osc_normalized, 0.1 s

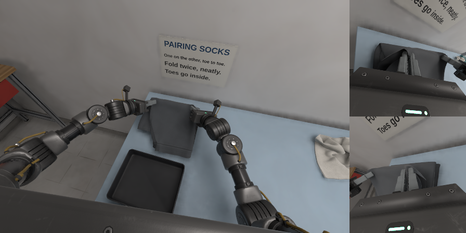R 633 -14 926, 78 47 -42, 31 -87 -39, 6. L 650 197 926, 69 -59 -42, -44 -81 40, 5. Base. Head 8 54. Camera 123 10 1550, 58 8 -81, 14 -99 0

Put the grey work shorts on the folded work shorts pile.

[0.037, -0.006, -0.032, 0.025, 0.042, -0.022, 0.90, 0.035, -0.004, -0.041, -0.029, 0.048, 0.005, 1.00, 0.000, 0.000, 0.000, 0.000, 0.000]
